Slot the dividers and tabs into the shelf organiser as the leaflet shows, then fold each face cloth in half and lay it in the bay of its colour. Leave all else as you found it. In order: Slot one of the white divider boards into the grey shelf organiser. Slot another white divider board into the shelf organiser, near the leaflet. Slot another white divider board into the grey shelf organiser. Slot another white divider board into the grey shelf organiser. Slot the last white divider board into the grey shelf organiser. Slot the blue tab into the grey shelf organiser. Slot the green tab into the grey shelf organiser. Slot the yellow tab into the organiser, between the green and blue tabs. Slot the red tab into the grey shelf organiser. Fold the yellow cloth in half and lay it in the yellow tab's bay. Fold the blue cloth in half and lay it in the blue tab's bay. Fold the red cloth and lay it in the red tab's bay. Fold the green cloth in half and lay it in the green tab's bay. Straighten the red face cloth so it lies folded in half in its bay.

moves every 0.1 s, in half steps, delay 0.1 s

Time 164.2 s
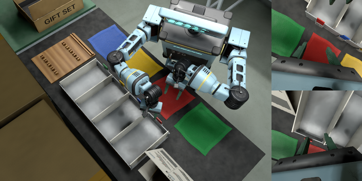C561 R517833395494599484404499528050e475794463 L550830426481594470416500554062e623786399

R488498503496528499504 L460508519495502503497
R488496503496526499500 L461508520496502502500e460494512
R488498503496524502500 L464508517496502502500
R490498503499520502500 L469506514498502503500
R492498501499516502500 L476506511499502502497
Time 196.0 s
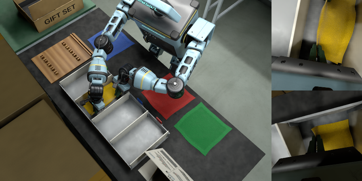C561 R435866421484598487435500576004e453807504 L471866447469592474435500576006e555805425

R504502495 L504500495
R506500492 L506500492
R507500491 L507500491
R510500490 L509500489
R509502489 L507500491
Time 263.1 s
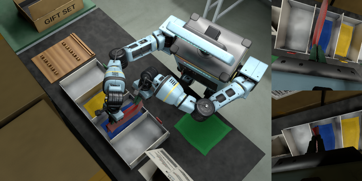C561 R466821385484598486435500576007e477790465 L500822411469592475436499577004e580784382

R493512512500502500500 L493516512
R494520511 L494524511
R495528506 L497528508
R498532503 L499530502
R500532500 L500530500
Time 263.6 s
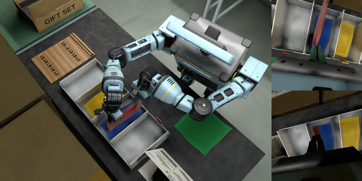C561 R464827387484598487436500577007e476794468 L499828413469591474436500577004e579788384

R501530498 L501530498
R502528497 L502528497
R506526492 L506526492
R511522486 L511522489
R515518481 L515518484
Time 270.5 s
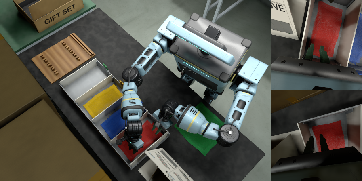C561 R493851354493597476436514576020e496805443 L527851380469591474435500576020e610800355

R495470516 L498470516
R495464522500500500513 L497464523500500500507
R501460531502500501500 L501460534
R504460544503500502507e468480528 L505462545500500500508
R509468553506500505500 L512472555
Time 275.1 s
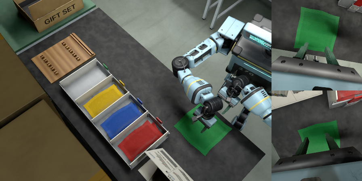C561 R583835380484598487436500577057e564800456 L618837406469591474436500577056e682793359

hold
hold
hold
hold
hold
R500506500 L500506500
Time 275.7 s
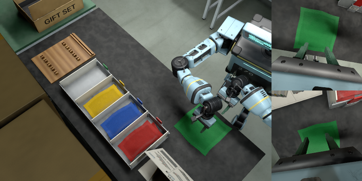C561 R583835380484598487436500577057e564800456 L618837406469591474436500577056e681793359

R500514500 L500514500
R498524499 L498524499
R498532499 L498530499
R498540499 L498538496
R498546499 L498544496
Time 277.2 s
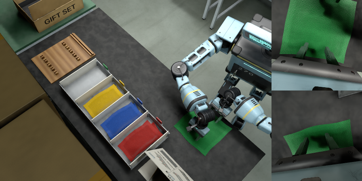C561 R582868379484598487436499577057e566816458 L617868405469591474436500577056e683810360

hold
hold
hold
R499502502 L500502500
R499506502 L500504500
R502508501 L500508500
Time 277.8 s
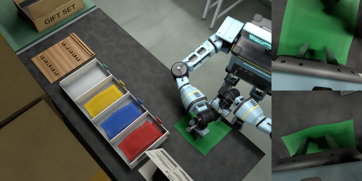C561 R582869379484598487436500577057e566817459 L617870405469591474436500577056e683811360

R500506500 L500508500
R500506500 L502506501
R500508500 L502506501
R500508500 L500508500
R500508500 L500508500
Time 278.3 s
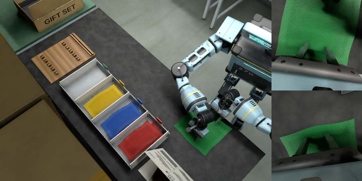C561 R582871379483598487436500576057e566817459 L617871405468591474436500577056e683812361

hold
hold
R500508500500500497490 L500508500501500498490
R500508500500500497490 L500506500501500498490
R500506500500500500490 L500506500500500500490
R501506498500500500490
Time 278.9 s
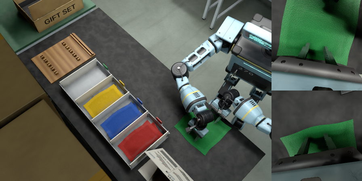C561 R582871379484598487436500577047e566818459 L617871405468591474436500577048e683812361

L500506500501500498492
hold
hold
R498500499 L498500499500500500500
hold
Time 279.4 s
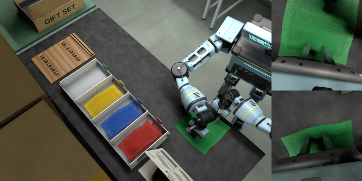C561 R582871379484598487436500576039e566818459 L617871405469591474436500577040e683812361

hold
R500502500 L500502500
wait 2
R502504497 L500504500
R502506497 L500506500
R502506497
L500506500
R502506497 L500508500
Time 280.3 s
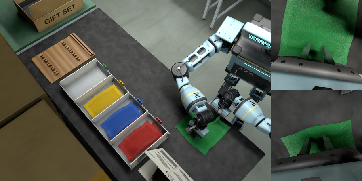C561 R582871379484598487436500577039e567818458 L617871405469591473436500577040e683812361

R502508497500500500493 L500508500500500500490
L500506500501500498490
R500506497
hold
R501506498500500500490 L500508500500500500491
hold
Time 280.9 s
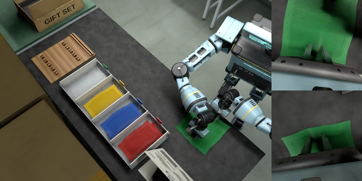C561 R582871379484598487436499577026e567818458 L617871405469591473436500577032e683812361

hold
L500506497
R498508499498500499490 L500506497501500498490
hold
L500508500
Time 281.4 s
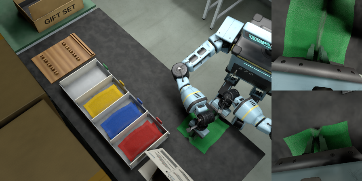C561 R582871379484598486436500577015e567818458 L617871405469591473436500577016e683812361

hold
R498506499500500500492 L500506500500500500492
R498506499500500500492 L500506500500500500492
L501508498
hold
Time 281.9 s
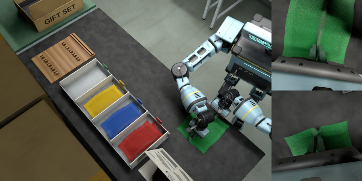C561 R583871379484598486436500577007e567818458 L617871405468591473436500577008e683812361

R497508500 L501508498501500498500
hold
hold
hold
hold
hold
R497506500
L501506498
hold
R497508500 L501508498
hold
hold
hold
hold
hold
R497506500
hold
R497508500
hold
hold
hold
hold
hold
hold
hold
R497506500
hold
hold
R497508500
hold
hold
hold
hold
hold
hold
hold
hold
hold
R497506500
hold
R497508500
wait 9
R497502500 L501504498
R497498500 L501498498
R497492500 L501492498
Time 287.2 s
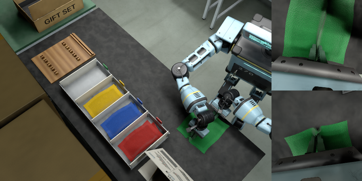C561 R582870379484598486436500577007e567818458 L617871405469591474436500577007e683812361

R499484502502500501500 L500486500500500500495
R500478500 L500478500
R501474498 L500474500
R500470500 L500470500
R500466500 L500466500
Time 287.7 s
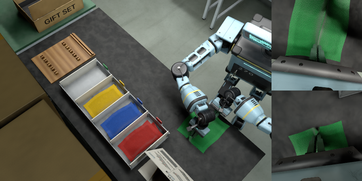C561 R582864379484598487436499576006e566815458 L617865405469591474436500577004e683809360

R498460499 L500460500
R500456500 L500456500e495470496
R500454500 L500454500
R499452502 L500452500
R500450500e497468495 L500450500
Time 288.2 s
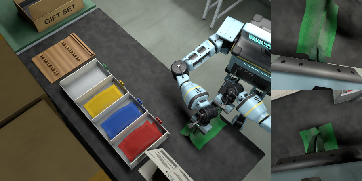C561 R582852379484598487436500577006e565810457 L617852405469591474436500577004e682802359

R500450500 L500450500
R498452499 L499452502
R496454499 L496452502
R492452501 L493452499
R487454500 L488454499
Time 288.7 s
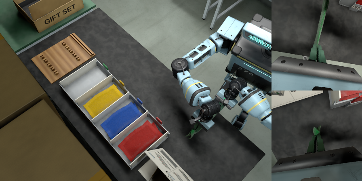C561 R582838379484598487436500577006e564803456 L616839405469591474436500577004e681795359

R483454499 L484456500
R482456501 L482456501
R477458500 L479458501e489466511
R474464500e495464506 L473462502e484470513
R467470500e491458511 L467470500
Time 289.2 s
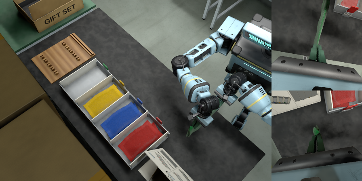C561 R576827379484598487436500577006e564795456 L611827405469591474436500577004e678788362

R462480500e493472509 L463480502
R456484501e493486512 L456484501500500500500
R453490501500498500500 L453488501
R452492500 L453490501
R454494500 L454492500
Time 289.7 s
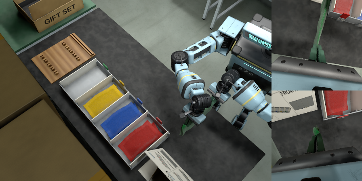C561 R564823379484598487435500576006e562791459 L599823405469592474436500577004e672785368

R459492501 L460494499500498500500
R463492502 L464494500
R469494501502500501500 L469494501
R473496499 L472496501
R478496498 L477496500
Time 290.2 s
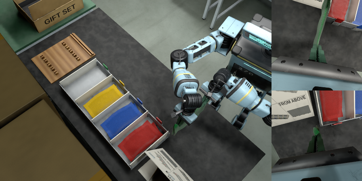C561 R555821379484598487435499576006e561789459 L589821405470592474435500576004e667784374

R482498501 L482496501
R484498500 L486498502
R490498500 L490498500
R496498499
L498500499
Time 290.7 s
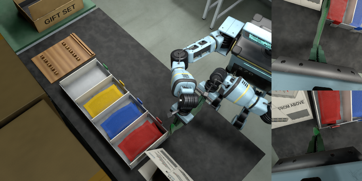C561 R551820379484598487435499576006e561789459 L586821405470592474435500576004e665784377

hold
hold
hold
hold
B500499500
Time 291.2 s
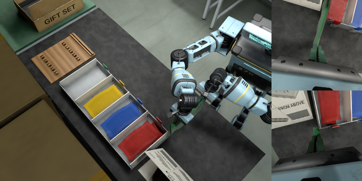C561 R551820379483598487435499576006e561789459 L586821405470592474435500576004e665784377

B500497500
B501495500
L499500502 B501493500
B501491500
B501490500
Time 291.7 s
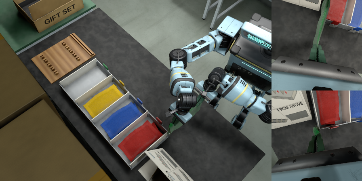C561 R549820381483598487435499576006e559789461 L583821407470592474435500576004e663784378

B501488500
B501486500
B502484500
B502483499
B502481499
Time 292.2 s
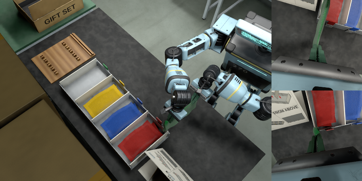C561 R542820385483598487435499576006e552789465 L577821411469592474435500576004e656784383

B502480500
B503478500
B503476500
B503475500
B503473499
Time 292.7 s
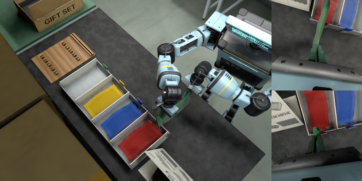C561 R531820392484598487435499576006e541789472 L566821417470592474435500576004e645784389

B503472499
B503471500
B503469500
B504468499
B504467499
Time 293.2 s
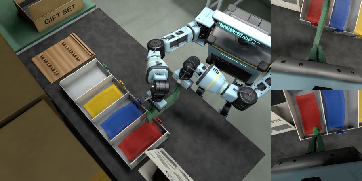C561 R517820401483598487436499576006e527789481 L552821426469592474435500576004e631784398

B504466500
B504465500
B504464500
B504464499
B504463499
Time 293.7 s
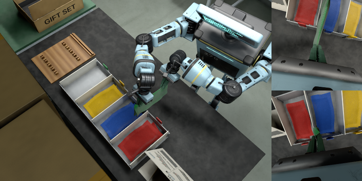C561 R500820411483598487436499577006e511789491 L535821437469592474436500576004e614784408

B504462499
B504461500
B504460500
B505460500
B505460499
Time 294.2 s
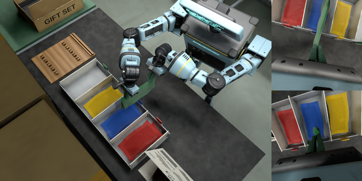C561 R482820423483598487436499577006e493789503 L517821448469592474436500577004e596784419

B505460499
B504459499
B504459500
B504459500
B505460499
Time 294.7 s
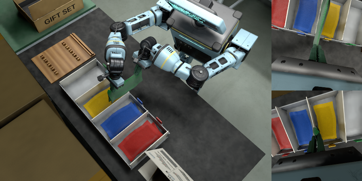C561 R463820435483598487436499577006e474789515 L498821460469592474436500577004e577784431

B505460499
B505460500
B504460500
B504460499
B504460499
